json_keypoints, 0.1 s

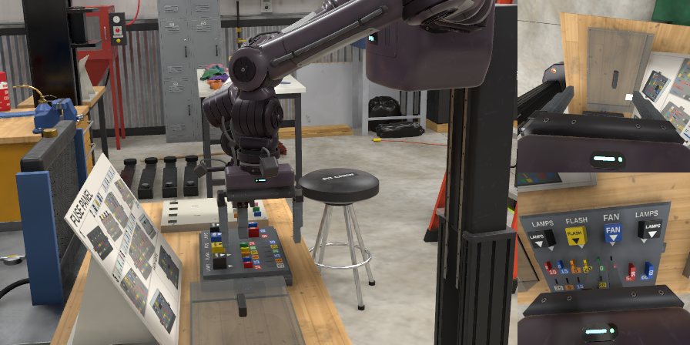R 445 -19 51, 0 0 -100, -11 -99 0, 14. L 476 316 163, 0 0 -100, 99 -12 0, 110. Base. Camera 697 1354 565, -20 -94 -26, -98 22 -3
{"right": {"points": [445.2, -18.9, 170.6, 446.8, -2.5, 50.5, 442.9, -36.4, 50.7]}, "left": {"points": [475.8, 316.3, 282.7, 540.2, 308.8, 162.6, 411.1, 323.8, 162.8]}, "base": [0.0, 0.0, 0.000]}

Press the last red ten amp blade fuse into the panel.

{"right": {"points": [439.9, -62.6, 175.8, 441.3, -46.1, 55.8, 437.4, -80.0, 55.9]}, "left": {"points": [475.7, 315.5, 282.9, 540.0, 308.2, 162.8, 410.9, 323.3, 163.0]}, "base": [0.1, 0.1, 0.000]}
